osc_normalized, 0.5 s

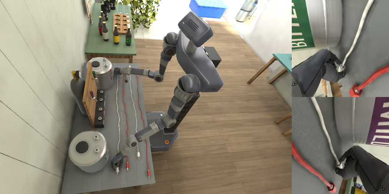R 477 -455 754, -5 -71 -71, 100 0 -7, 6, tips 15 33 124, 15 64 126, 6 44 73, -10 40 65, -21 39 59. L 488 499 754, -3 71 -70, -100 2 7, 6, tips 15 -32 124, 15 -64 125, 6 -44 74, -10 -40 65, -21 -39 59. Base. Camera 458 699 1913, -17 -57 -80, -98 12 13

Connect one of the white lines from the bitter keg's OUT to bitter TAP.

[-0.022, 0.039, 0.143, 0.078, -0.058, -0.056, 1.00, 0.015, 0.082, -0.051, 0.019, -0.086, -0.050, 0.001, 0.001, -0.024, 0.001, -0.001, -0.025, 0.004, 0.000, -0.015, -0.013, -0.038, 0.139, -0.078, -0.048, 0.041, 1.00, 0.015, -0.086, -0.057, 0.016, 0.082, -0.053, 0.001, -0.001, -0.022, 0.001, 0.001, -0.024, 0.004, -0.001, -0.016, 0.000, 0.000, 0.000]
